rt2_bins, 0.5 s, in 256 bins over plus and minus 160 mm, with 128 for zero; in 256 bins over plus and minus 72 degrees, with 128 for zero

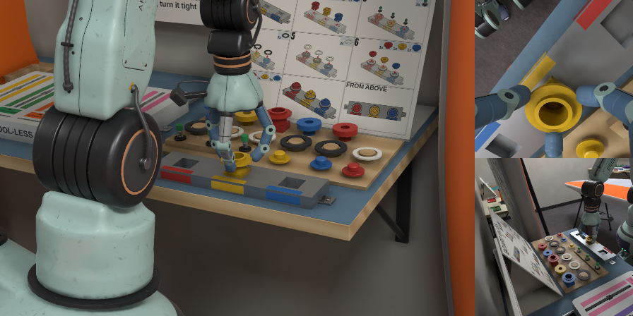R 305 105 903, 0 0 -100, 90 44 0, 47, tips 0 -32 146, 27 15 146, -27 15 146. Camera -546 -739 1431, 65 64 -41, 69 -72 -4

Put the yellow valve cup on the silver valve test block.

0 128 128 128 128 128 128 156 128 125 128 133 130 128 123 131 129
